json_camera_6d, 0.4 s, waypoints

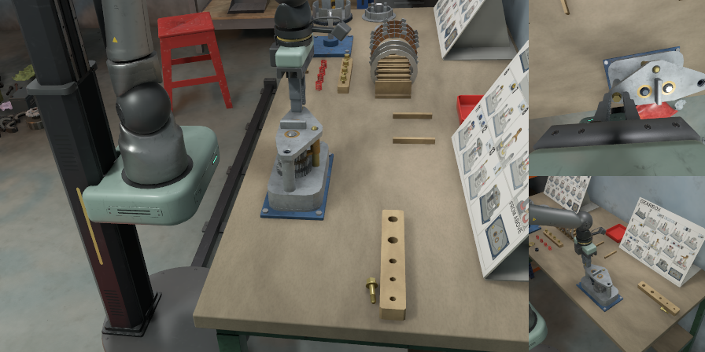R 65 -141 1118, 8 83 55, -26 55 -80, 22. Camera 638, -9 -83 -55
{"arm": {"position": [0.065, -0.141, 1.118], "rotation": [0.963, 0.072, -0.259, -0.255, 0.549, -0.796], "gripper": 0.022}}

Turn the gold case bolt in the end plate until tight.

{"arm": {"position": [0.064, -0.141, 1.118], "rotation": [0.801, -0.383, 0.459, 0.592, 0.399, -0.700], "gripper": 0.022}}
